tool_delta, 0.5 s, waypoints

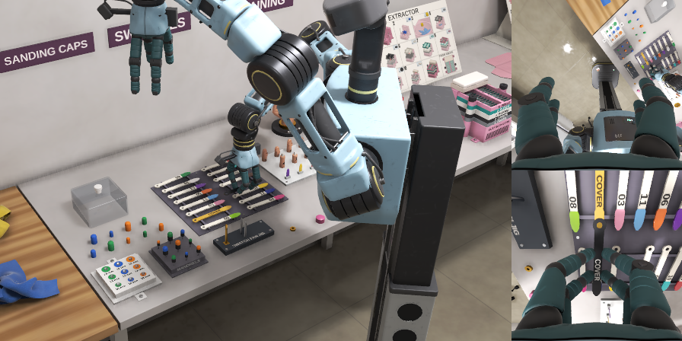R -3 1100 1599, 1 100 1, -59 0 81, 7, tips 19 -9 131, 19 14 131, -19 12 131, -19 -11 130. L -174 545 1158, 0 100 0, 8 0 100, 112, tips 19 66 131, 19 -66 131, -19 -66 131, -19 66 131. Base. Camera 1168, 2 55 84, 100 -3 0

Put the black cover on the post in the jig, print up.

R591377476516485500493t500510496i500483493m500485493r500514494 L500499500500500500500 B500500500
